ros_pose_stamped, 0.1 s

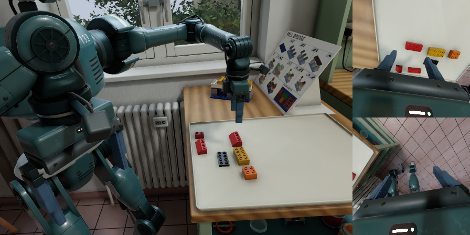R 377 -178 1076, 0 0 -100, 0 -100 0, 110. L 428 333 962, 0 1 -100, 49 -87 -1, 74. Base. Camera 636 -314 1315, -50 73 -47, 84 53 -9
right_pose: {position: {x: 0.3765, y: -0.1782, z: 1.0755}, orientation: {x: 1.000, y: 0.000, z: 0.000, w: 0.000}}
right_gripper: {position: 0.1100}
left_pose: {position: {x: 0.4280, y: 0.3334, z: 0.9625}, orientation: {x: -0.967, y: -0.253, z: -0.001, w: 0.004}}
left_gripper: {position: 0.0743}
base: {forward: 0.0000, left: 0.0000, turn_left: 0.000}

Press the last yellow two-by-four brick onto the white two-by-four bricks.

right_pose: {position: {x: 0.3764, y: -0.1783, z: 1.0754}, orientation: {x: 1.000, y: 0.000, z: 0.000, w: 0.000}}
left_pose: {position: {x: 0.4531, y: 0.2861, z: 0.9548}, orientation: {x: -0.960, y: -0.280, z: -0.002, w: 0.002}}
base: {forward: -0.0001, left: 0.0001, turn_left: 0.000}
